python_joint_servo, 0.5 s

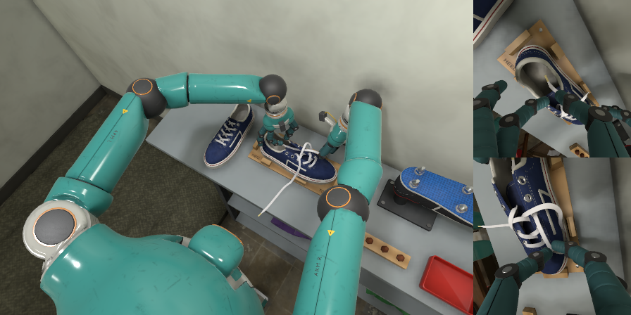R joints 92 12 -99 11 127 -89 27, 572 -83 869, -25 17 -95, 94 -18 -28, 13, tips 0 -8 145, 12 7 146, -12 37 146. L joints 90 36 -81 73 -86 72 14, 544 50 901, 5 -14 -99, 75 -65 13, 37, tips 0 13 146, 12 -72 146, -12 -11 147. Torso joints 485. Base. Camera 144 -131 1693, 31 31 -90, 54 -84 -10
right.servo_j([1.603, 0.208, -1.728, 0.201, 2.220, -1.557, 0.463])
right.gripper.move(0.013)
right.move_thumb(0.000, -0.008, 0.145)
right.move_index(0.012, 0.007, 0.146)
right.move_middle(-0.012, 0.037, 0.146)
left.servo_j([1.567, 0.629, -1.405, 1.280, -1.510, 1.261, 0.236])
left.gripper.move(0.037)
left.move_thumb(0.000, 0.013, 0.146)
left.move_index(0.012, -0.072, 0.146)
left.move_middle(-0.012, -0.011, 0.147)
torso.move(0.485)
base.move(0.000, 0.000, 0.000)

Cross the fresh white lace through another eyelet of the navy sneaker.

right.servo_j([1.608, 0.206, -1.762, 0.215, 2.255, -1.550, 0.474])
right.move_index(0.012, 0.006, 0.146)
right.move_middle(-0.012, 0.038, 0.146)
left.servo_j([1.583, 0.652, -1.449, 1.373, -1.622, 1.225, 0.018])
left.move_thumb(0.000, 0.012, 0.145)
left.move_index(0.012, -0.073, 0.146)
